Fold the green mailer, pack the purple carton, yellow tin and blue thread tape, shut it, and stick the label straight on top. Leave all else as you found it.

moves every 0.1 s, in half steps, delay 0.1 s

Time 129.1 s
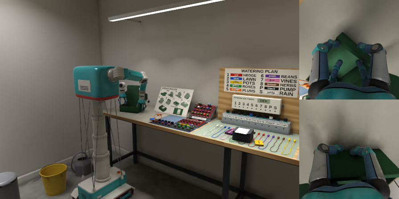C511 R477638838494600503405495469043t500470621i518500621m500526621r474500621e485542776 L424624853498600498414500552056t500535623i539500623m500466623r465500623e354575865

R490496503494502490500i514500501m500508501r492500501 Li508500503
R494496502496500493500i505500500e483490514 Li505500503
Li502500503
Ri499500500 Li500500503
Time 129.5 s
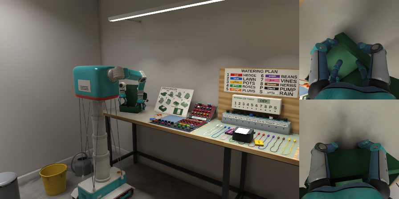C511 R475637838500600500405500469061t500463623i538500623m500537623r463500623e482540779 L424624853498600497414500552056t500535623i543500624m500466623r465500623e354575865

Li499500503
Rt500503500i498500500m500498500r502500500 Li497500503
Rt500505500i495500500m500495500r505500500 Li496500503
Rt500505500i495500500 Li495500502
R503500503501500502500t500505500i495500500m500495500r505500500 Li495500502
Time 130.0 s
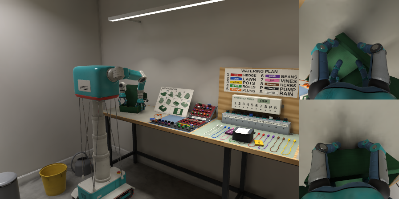C511 R475637838499600500405500469056t500466623i535500623m500536623r464500623e482540780 L424624853498600497414500552056t500535623i540500624m500466623r465500623e354574865

R507502502504500507500t500505500i495500500m500495500r505500500
R507502499505500512500t500505500i495500500m500495500r505500500
R509502498506500513500t500505500i495500500m500495500r505500500 Li503500504
R504500499506500513500t500505500i495500500m500495500r505500500
